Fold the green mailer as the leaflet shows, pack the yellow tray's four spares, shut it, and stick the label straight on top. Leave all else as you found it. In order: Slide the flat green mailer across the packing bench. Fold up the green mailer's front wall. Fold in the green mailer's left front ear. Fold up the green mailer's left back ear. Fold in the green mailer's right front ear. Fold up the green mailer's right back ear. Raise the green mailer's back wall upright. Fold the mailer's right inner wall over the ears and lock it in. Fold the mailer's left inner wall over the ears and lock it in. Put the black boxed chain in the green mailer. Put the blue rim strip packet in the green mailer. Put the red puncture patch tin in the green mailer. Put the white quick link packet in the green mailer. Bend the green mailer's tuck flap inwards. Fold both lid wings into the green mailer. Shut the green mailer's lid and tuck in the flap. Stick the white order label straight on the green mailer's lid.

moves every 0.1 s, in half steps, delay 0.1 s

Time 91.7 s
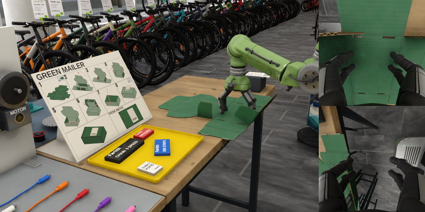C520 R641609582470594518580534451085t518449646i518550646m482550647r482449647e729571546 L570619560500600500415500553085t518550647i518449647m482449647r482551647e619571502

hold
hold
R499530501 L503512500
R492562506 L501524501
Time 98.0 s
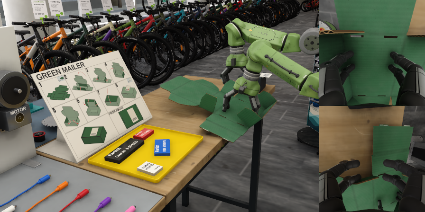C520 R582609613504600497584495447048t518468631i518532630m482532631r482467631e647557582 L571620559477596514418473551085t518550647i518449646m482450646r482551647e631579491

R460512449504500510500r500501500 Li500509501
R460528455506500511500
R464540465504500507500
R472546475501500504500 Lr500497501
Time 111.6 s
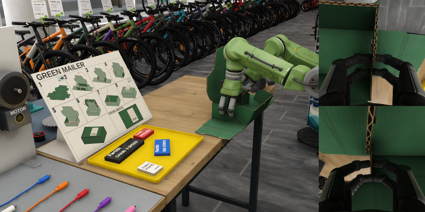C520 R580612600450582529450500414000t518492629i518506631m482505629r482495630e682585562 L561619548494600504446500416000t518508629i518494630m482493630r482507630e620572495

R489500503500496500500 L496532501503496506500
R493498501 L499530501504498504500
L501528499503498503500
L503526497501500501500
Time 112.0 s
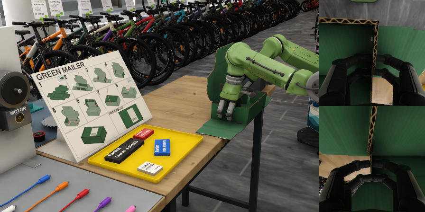C520 R579612601449582528452500412000t518492629i518506631m482505629r482495630e680585563 L559623549489599508448501415000t518508629i518494630m482493629r482508629e622575494

hold
hold
hold
Rt500508495i500487491m500487492r500513492 L504518496m500511495r500489495
Rt500501499i500497499m500497499r500503499
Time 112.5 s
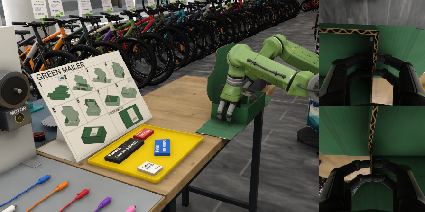C520 R579612601449582528452500412000t518492629i518506631m482505629r482495630e680585563 L559624549487599509448501415000t518508629i518494630m482493629r482508629e623576493

Rt500499500i500501500m500501500r500499500
Rt500498500i500502500m500501500r500499500
Ri500502499m500501499r500498499
Rt500498499i500502499m500502499r500498499
Rt500493500i500509500m500508500r500492500
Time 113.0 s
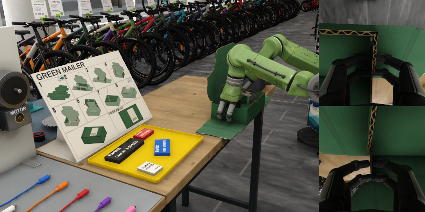C520 R579612601449582528452500412002t518489630i518508631m482507630r482493630e680585563 L559624549487599509448501415000t518508629i518494630m482493629r482508629e623576493

Ri500508500
R500500500t500497501m500506501r500494501
hold
R503488497t500498500i500504500m500504500r500496500 L504514496
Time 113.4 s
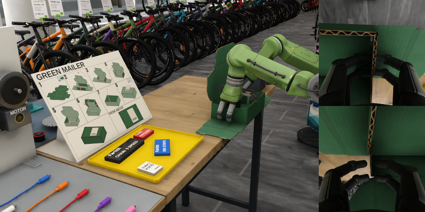C520 R578612601449582528452500412016t518483630i518515630m482514630r482486630e680585563 L559624549487599509448501415000t518508629i518494630m482493629r482508629e623576493

R511458491t500492500i500509500m500509500r500491500 L503510497i500511493m500510496r500489496
R530440490500500497500t500497500i500503500m500504500r500496500 L501506499499500499500
R559446494496502490500t500494501i500506500m500507500r500493500 L500500500500500503500
R586466501491504486500t500491502i500510500m500510500r500490500 L500498500503500506500
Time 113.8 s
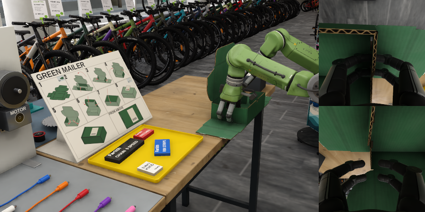C520 R581604600450582528452500412027t518478630i518521631m482521630r482479630e680584563 L559624549488599508448501415000t518508629i518494630m482493629r482507629e623576493

R603482507489506483500t500487505i500515506m500515506r500485506
R612494512489506480500t500487510i500517513m500515512r500485512 L501502499
R610500516489506477500t500484513i500518514m500518514r500482514
R602512528487504479500t500484510i500513508m500513509r500487509
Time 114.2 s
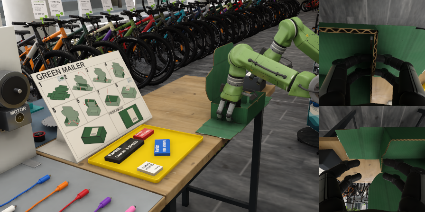C520 R602599601460589523449499414055t518465636i518536638m482536637r482464637e688583561 L558623549485598509448500415000t518508629i518494630m482492630r482507630e624576492

R588528550483502486500t500484505i500516504m500517505r500483505e521490496 Lm500511494r500489494
R573544569480498489500t500484501i500517501m500518501r500482501e504494507
R558554580479496490500t500482500i500519500m500519500r500481500e487496521
R549558585479496493500t500482500i500517500m500517500r500483500e476498535
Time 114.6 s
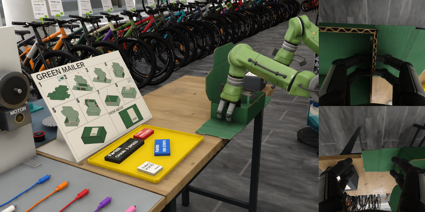C520 R621605611470595512448495415098t518444647i518557647m482557647r482443647e693581560 L558623549485598510448500415000t518508629i518494630m482492630r482507630e624575492

R547558586480498494500t500489500e476498547
R546554582483498494500t500496500i500504500m500504500r500496500e478494551 Le500504500
R540546573486498494500t500499500
R531536556490498496500
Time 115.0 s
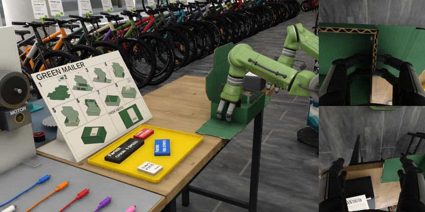C520 R631617628474596496450483415126t518427647i518574647m482574647r482426647e688580570 L558623549485598510448500415000t518508629i518494630m482492630r482507630e624575492

R517520531494498497500
R506506508
hold
hold
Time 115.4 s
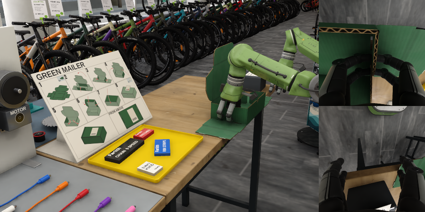C520 R635623636476596490451479415126t518426647i518574647m482574647r482426647e686579576 L558623550485598509448500415000t518508629i518494630m482492630r482507630e624576492

hold
hold
hold
hold
R501498496
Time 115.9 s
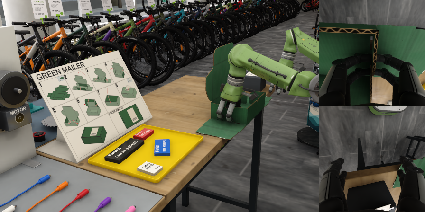C520 R635622636476597490451479415126t518426647i518574647m482574647r482426647e686579576 L558623550485598509448500415000t518508629i518494630m482492630r482507630e624576492

R501496496
hold
hold
hold
R497532497500502500500 Lt500494497i500512492m500514492r500486491
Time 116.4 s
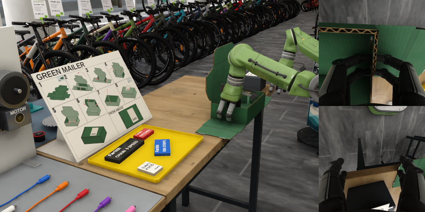C520 R635622636476597491451479415126t518426647i518574647m482574647r482426647e686579576 L558623549485598509448500415000t518508629i518494630m482492630r482507630e624576492

R494566494 L501504499t500489494i500518487m500520486r500480485
R487582485 Lt500488493i500519486m500521485r500479484
R483582475
R479570465 Li500520485
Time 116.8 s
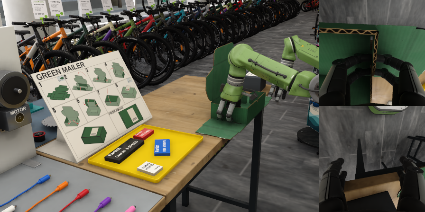C520 R634633635476597490450479416126t518426647i518574647m482574647r482426647e687582574 L558623550485598509448500415000t518508629i518494630m482493630r482507630e624576492

R476546462
R481510470
R493476484
R500450497
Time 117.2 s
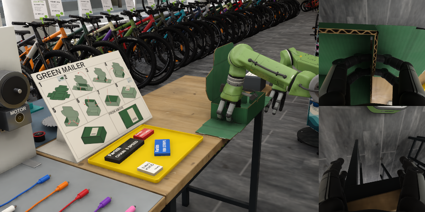C520 R629644628476597491450479416126t518426647i518574647m482574647r482426647e688584570 L558623549485598509448500415000t518508629i518494630m482493630r482507630e624576492

R504436501
R501424496
R497420486t500501500i500499500m500499500r500501500
R491412475499500490500
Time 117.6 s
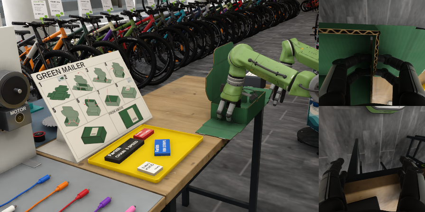C520 R630631627476597491450480416126t518426647i518574647m482574647r482426647e688582570 L558623549485598510448500415000t518508630i518494630m482493630r482507630e624576492

R487408462496502482500t500502500i500497500m500498500r500502500
R476410451497502477500t500502500i500496501m500497501r500504501
R463416444498500476500t500510503i500485504m500486504r500515504
R436428451504500479500t500519504i500472505m500472505r500528505
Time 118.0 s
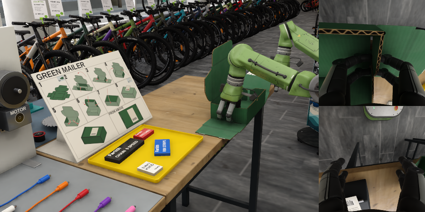C520 R627612620486599491447484417126t518428647i518570647m482570647r482429647e684576572 L558623549485598510448501415000t518508630i518494630m482493630r482507630e624576492

R409440464508500486500t500520504i500470504m500471503r500529504
R395454467511500491500t500520501i500470500m500470499r500530500
R398466464511500494500t500513499i500481498m500482497r500519498
R415480461507500496500t500513497i500485495m500485495r500517495
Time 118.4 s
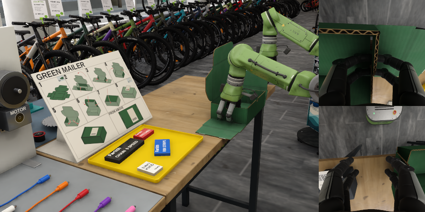C520 R610599612498600496446496416070t518451651i518537652m482538652r482461652e671565574 L558623550485598510448501415000t518508630i518494630m482493630r482507630e624576492

R438492461504500499500t500515495i500485492m500485493r500517492
R460502463t500506497i500498496m500497497r500504496
R476506465t500494499i500515500m500514500r500486500
R480510466t500481500i500531502m500530502r500469502
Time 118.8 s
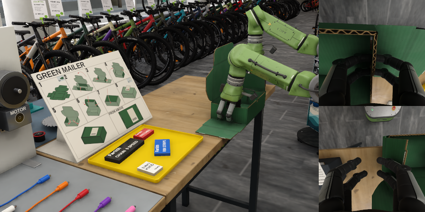C520 R595597604500600500446500416034t518468647i518519645m482520645r482481645e661562574 L558623550485598510448500415000t518508630i518494630m482493630r482507630e624576492

R480514466t500488500i500525501m500523501r500478501
R480520466t500494499i500521499m500519499r500487499
R481526465t500501499r500498499
R484536470m500509499
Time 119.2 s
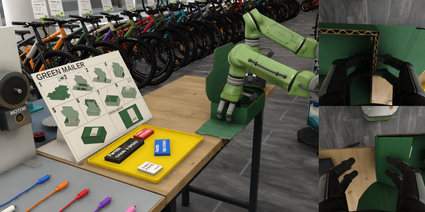C520 R591600597500600500445500416075t518453647i518544646m482544647r482454647e658565572 L558623549485598509448500415000t518508630i518494630m482493630r482507630e624576492

R487542479t500503500i500499499m500500499r500503499
R491546483t500506496i500495501m500495500r500505496
R494548489t500507493i500490496m500492497r500506493
R497546494i500486490m500491494r500505494
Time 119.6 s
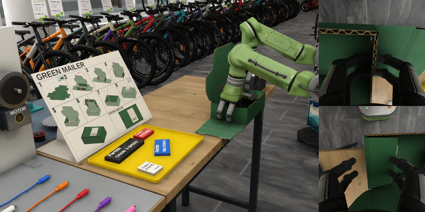C520 R588609592500600500446500416076t518457645i518549646m482548646r482457645e657571570 L558623549485598510448500415000t518508630i518494630m482493630r482507630e624576492

R501544499t500505492i500486485m500491490r500506491
R506540503t500509490i500491491m500496496
R506532506t500509493i500504505m500502504r500506493
R504518504t500506496m500504506r500509496
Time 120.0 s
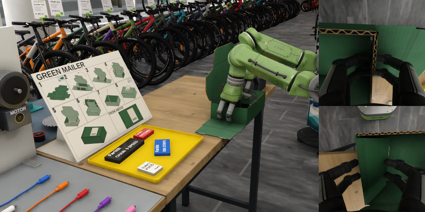C520 R587618592500600500446500416051t518466634i518533633m482537637r482466635e659575569 L558623549485598510448500415000t518508630i518494630m482493630r482507630e624576492

R503508503t500503499r500506498
Rt500503500r500503499
Rt500503500r500504499
Rt500495504i500495500m500495500
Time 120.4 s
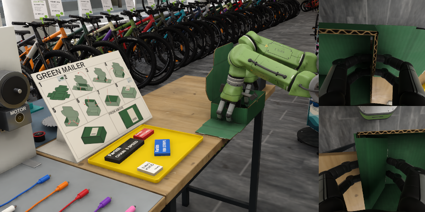C520 R588621592500600500446500416052t518473631i518541641m482542643r482473631e660576569 L558623549485598510448500415000t518508630i518494630m482493630r482507630e624576492

Rt500498503i500484497m500483497r500510496
Rt500506500i500473493m500472493r500516492
Rt500513495i500469489m500467489r500519489
Ri500479492m500477492r500517491
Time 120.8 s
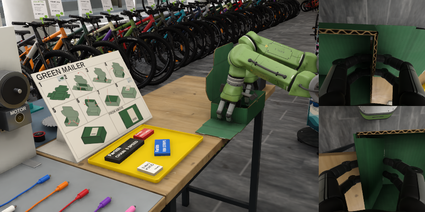C520 R588621592500600500445500416038t518473633i518528639m482529641r482479628e660576569 L558623549485598510448500415000t518508630i518494630m482493630r482507630e624576492

Rt500508493i500487486m500486485r500520492 Lt500489493i500520486r500478483
Rt500501500i500502494m500501491r500499505
Rt500494502i500510496m500509493r500492506
Rt501492503i500514500m500512497r500490505
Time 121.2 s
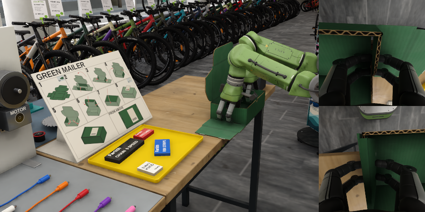C520 R588621593500600500445500416015t518482628i518513629m482514630r482484628e660576570 L558623549485598510448500415000t518508630i518494630m482493630r482507630e624576492

R501498499t501494501i500508501m500510499r500492502
Rt500498500i500502502r500498500
Rt500507500i500502502m500505502r500505499
R504498504t500508499i500501501r500507498
